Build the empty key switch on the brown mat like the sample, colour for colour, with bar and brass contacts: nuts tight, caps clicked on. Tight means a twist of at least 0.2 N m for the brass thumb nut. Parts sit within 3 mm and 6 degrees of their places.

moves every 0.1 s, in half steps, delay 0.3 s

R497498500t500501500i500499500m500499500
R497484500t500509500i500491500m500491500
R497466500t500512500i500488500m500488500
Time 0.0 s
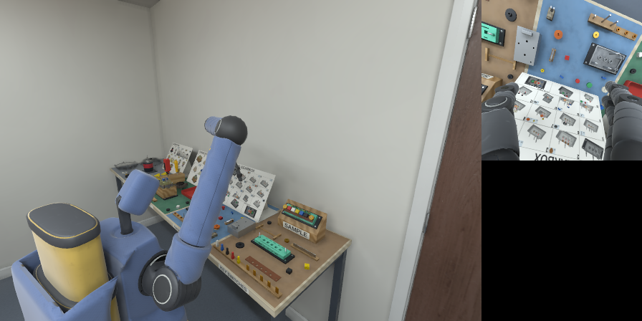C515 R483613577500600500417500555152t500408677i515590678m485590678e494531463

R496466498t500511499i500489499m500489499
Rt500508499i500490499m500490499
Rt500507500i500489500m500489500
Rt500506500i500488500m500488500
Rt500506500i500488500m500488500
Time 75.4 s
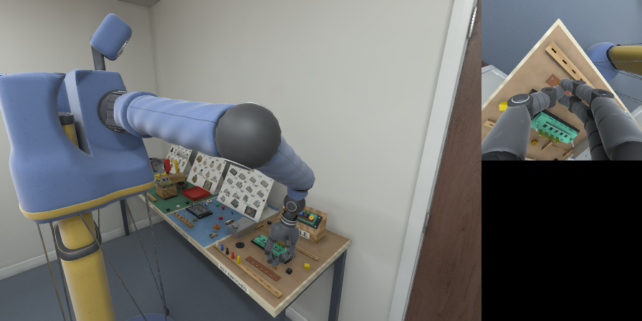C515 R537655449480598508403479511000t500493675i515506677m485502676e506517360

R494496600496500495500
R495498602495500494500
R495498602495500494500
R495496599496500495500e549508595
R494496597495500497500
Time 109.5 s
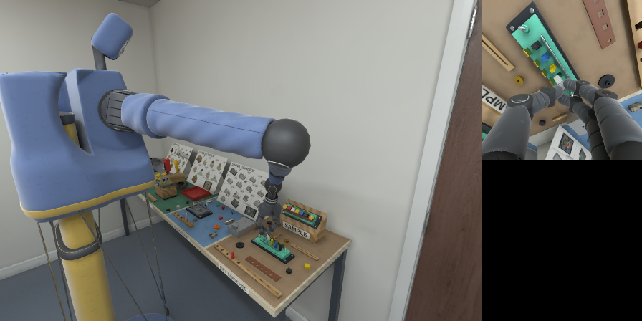C515 R535659503494598519401495491000t500492676i515512678m485504675e528527390

R493504501
R491500502
R490500503
R496500501502502509500
R506500498505504525500
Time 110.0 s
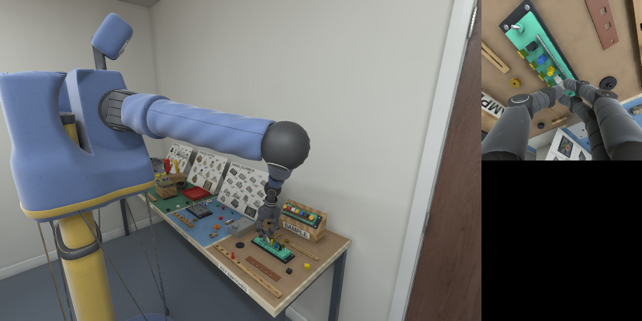C515 R534663502494598519401495491000t500492676i515512678m485504675e527528390

R513500494507506533500
R518502493508506538500
R517504496508504538500
R516504497507502536500
R511502498505500527500
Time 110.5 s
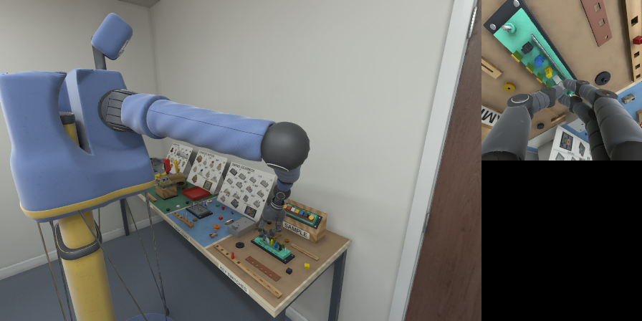C515 R535663502476594524403477494000t500492676i515512678m485504675e527528390

R503498500503500513500
hold
hold
R497498500
Rt500505498i500492497m500498499
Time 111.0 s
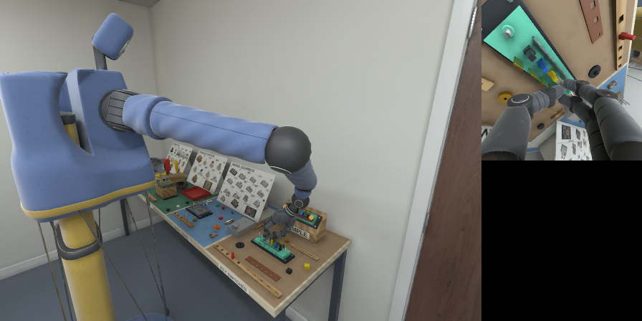C515 R538664502455584529411455493000t500492676i515512678m485504675e530532395

Rt500499500i500499500m500499500
Rt500499500i500501500m500502500
Rt500498500i500503500m500503500
Rt500496500i500504500m500504500
Rt500490500i500508499m500510501
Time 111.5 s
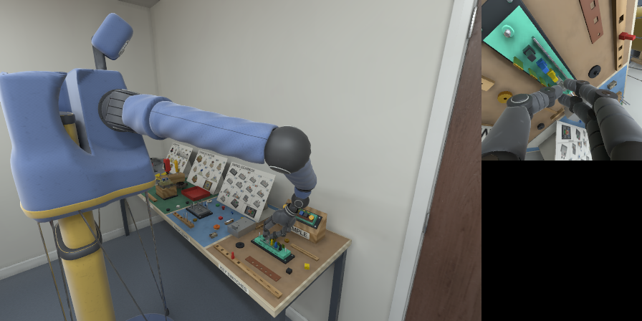C515 R538664502455585529411455493000t500490676i515513678m485504676e530532395

Rt500488501i500508500m500511502
Rt500487502i500504500m500510502
Rt500487502i500499500
Rt500486503i500498500m500504501
R497490500t500486504
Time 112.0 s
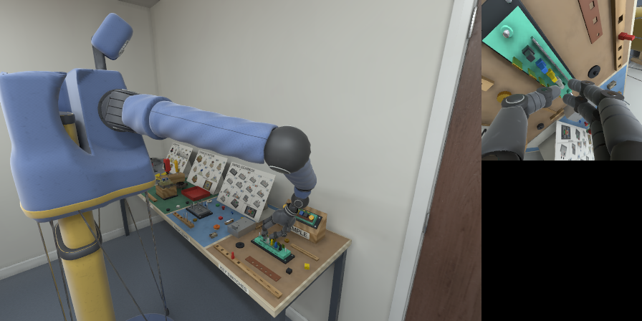C515 R538664501455585529411455493009t500486674i515521678m485514677e530532395

R493472498t500486504
R474468488t500488504
R443476473502498499500t500497502e480480459
R421486463t500506500
R414492458500498497500t500509499
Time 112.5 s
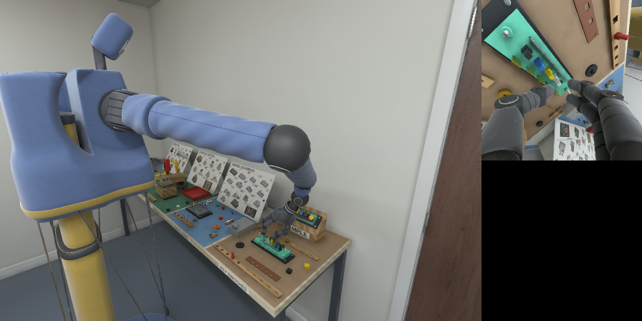C515 R537661501455585529411455493025t500472677i515520678m485519678e529530393

R400500451500496500500t500521496
R410498456503496500500t500510497
R415498457502496499500t500503499
R415500457
R422512461500498500500t500499500
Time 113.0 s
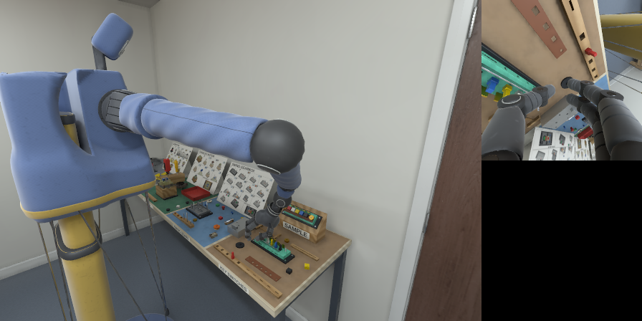C515 R516658490457586529410458491018t500479677i515520678m485519678e521526379

R435530467502498499500t500499500
R455540478
R479540491501498502500
R496530498
hold
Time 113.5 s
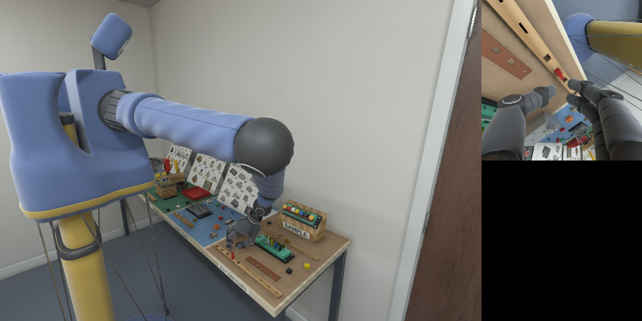C515 R495665479458586529409460489018t500479676i515520678m485519678e513525368

R497500500
hold
hold
Rt500504500i500495500m500495500
hold
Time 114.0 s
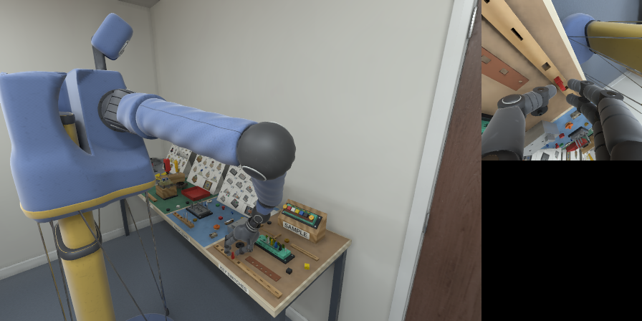C515 R495669478457586529410459488018t500479676i515520678m485519678e514526370

Rt500504500i500495500m500495500
Rt500504500i500495500m500495500
Rt500504500i500495500m500495500
Rt500504500i500495500m500495500
Rt500504500i500495500m500495500
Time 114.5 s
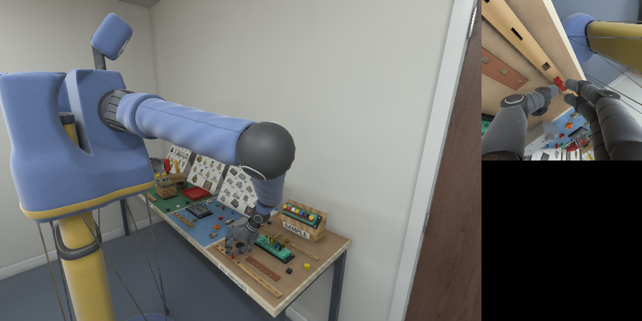C515 R495669478457586529410459488009t500483676i515515678m485515678e514526370

Rt500499500i500499500m500499500
Rt500504498i500496498m500497498
Rt500510496i500492496m500493497
Rt500514494i500489495m500491496
hold
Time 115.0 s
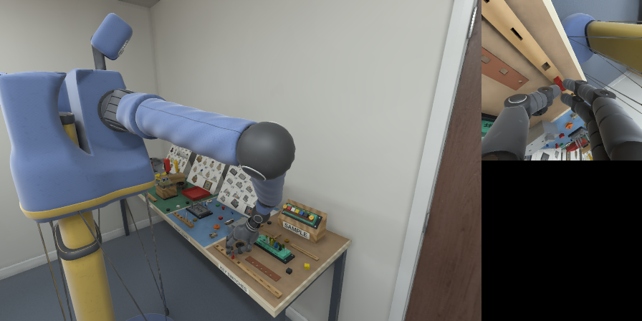C515 R495669478457586529410459488001t500486677i515511679m485509678e514526370

R497488500i500487495m500494498
R497472500500500497500t500511495m500495498
R501452504498500494500
R508434512497500490500
R526436528495500485500
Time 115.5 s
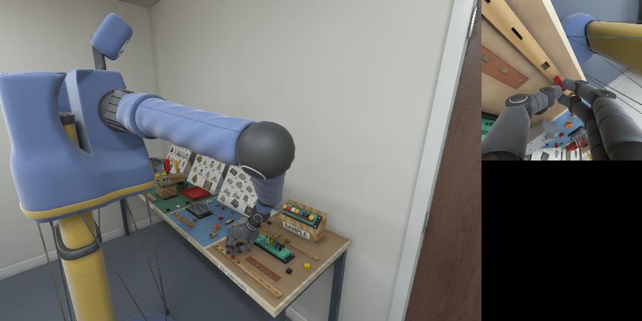C515 R495667478457586529410459488000t500490675i515510678m485502675e514526369

R549456545494500481500e522494526
R565476558494500481500
R576488567493500480500
R573496564493500480500
R569498562494500481500
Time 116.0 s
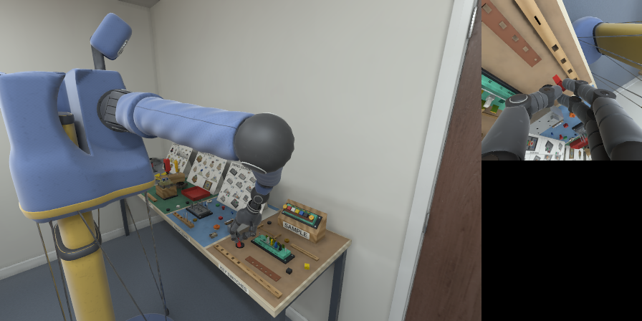C515 R503654485469591526405471489000t500490675i515510678m485502675e513522368

R565500558494500481500
R564504556494500481500
R548514543496500483500
R528524526497500487500e518512537
R509522511e509506516
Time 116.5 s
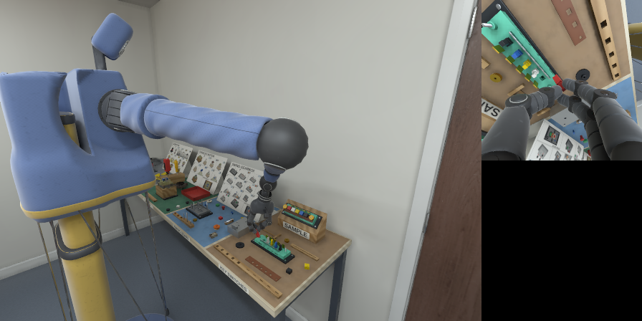C515 R524654502485597520401487490000t500490675i515510678m485502675e525526385

R503510503499500496500i500486494e504500505
R496500498500500497500e499502498
hold
hold
R496506501502500499500
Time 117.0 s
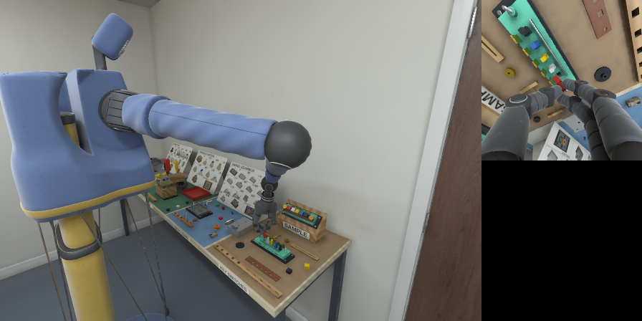C515 R531659508493598518401494490000t500490675i515510678m485502675e529528394

R494514500503500497500
R493512498
R493508501
R493506501
R493504501
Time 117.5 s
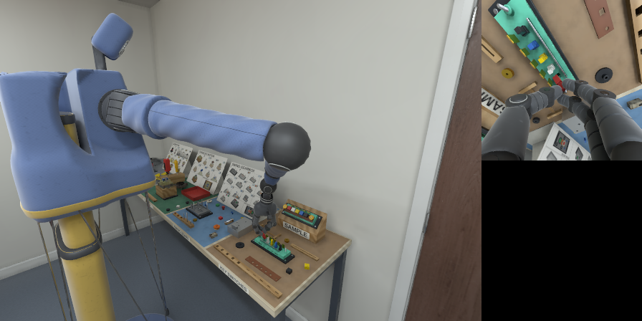C515 R530661507494598520401495490000t500490675i515510678m485502675e529529393

R491502502
R490500501501500502500
R499498498505502515500
R510498497508504530500
R517500496508506538500
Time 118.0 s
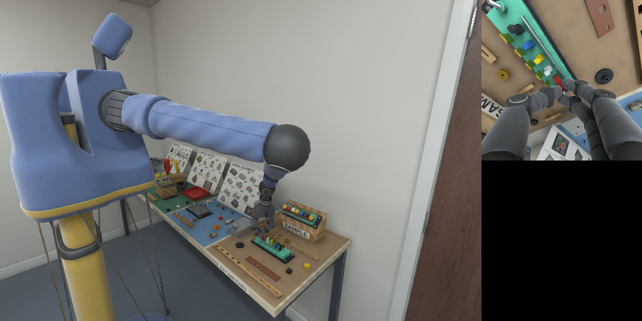C515 R528663508493598520401495490000t500490675i515510678m485502675e529530393

R519502494508504538500
R517504496508502538500
R514504498507502533500
R507500499504502520500
R500496500502500506500
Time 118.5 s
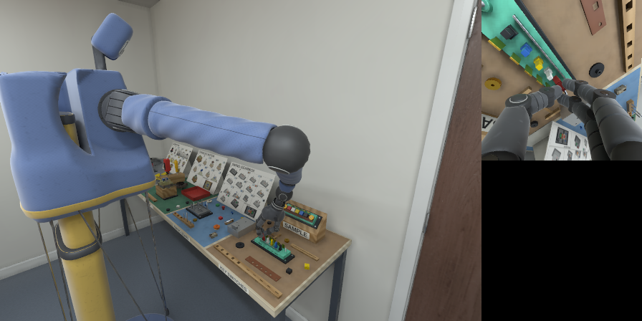C515 R532664507466590527406467492000t500490675i515510678m485502675e529531393

hold
hold
Rt500508497i500489495m500497498
Rt500503499i500496498m500499499
Rt500499500i500501500m500501500
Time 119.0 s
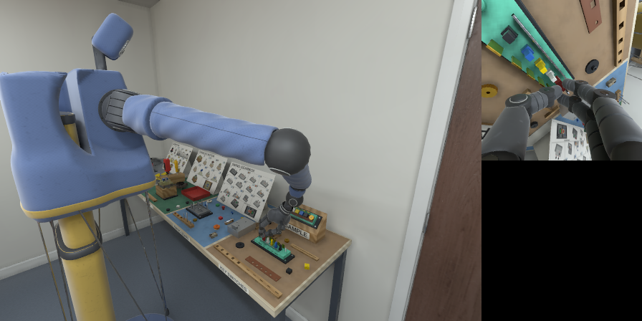C515 R533664506455584530411456492000t500490675i515510678m485502675e530533396

Rt500498500i500502500m500502500
Rt500497500i500503500m500503500
Rt500496500i500504500m500505500
Rt500490501i500509500m500513502
Rt500488501i500507499m500513502
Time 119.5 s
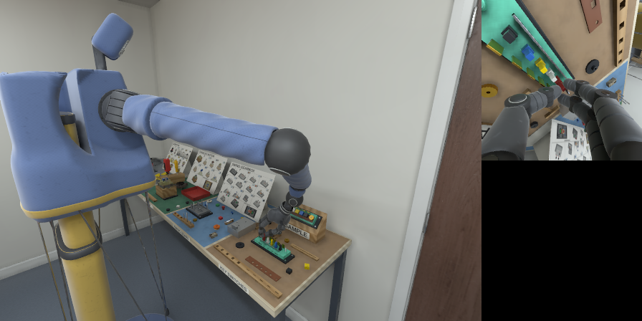C515 R533664507455584530411456492000t500488676i515512679m485504675e530533396

Rt500487502i500504500m500510502
Rt500486502i500501500m500505501
R500496500499500498500t500486503m500503501
R501482502496492495500t500486504
R498466501492482488500t500486504e510478515
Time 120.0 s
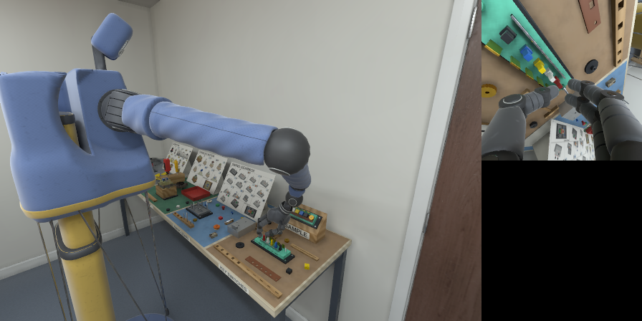C515 R533664506455584530411456492013t500483674i515520678m485517677e530533396

R493460498488464474500t500490503
R488462489484448463500t500504500
R483470477485442458500t500510499
R481480469488442455500t500510499
R481486466494442456500
